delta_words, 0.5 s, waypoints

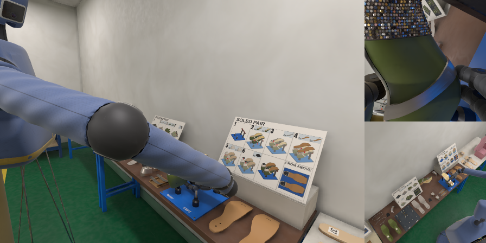R 27 431 847, -63 17 76, 34 94 7, 87, tips 0 -56 176, 15 49 178, -15 57 177. Base. Camera 537, 1 19 98, 100 -3 0

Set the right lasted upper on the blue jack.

R right 1 near 1 tipaway 0 open 16t500491500i500512500m500509500 B500500500
